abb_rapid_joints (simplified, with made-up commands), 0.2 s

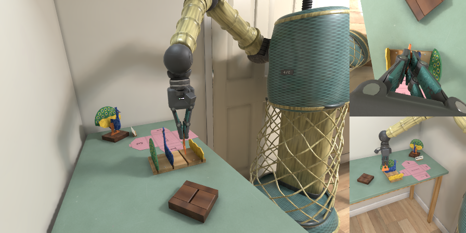R joints 122 3 29 77 -33 -54 -23, 875 -18 145, 0 0 -100, 85 -53 0, 4. Torso joints 642. Camera 1228 439 373, -55 -78 -29, -80 59 -8
MoveAbsJ [121.7,3.0,28.9,76.6,-32.7,-53.9,-23.2], v10, fine, tool0;
g_MoveTo 3.6;
Set_torso [641.6];

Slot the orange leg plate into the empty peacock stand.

MoveAbsJ [119.9,-0.3,28.8,70.9,-30.0,-56.3,-15.3], v200, fine, tool0;
g_MoveTo 0.3;
Set_torso [640.8];
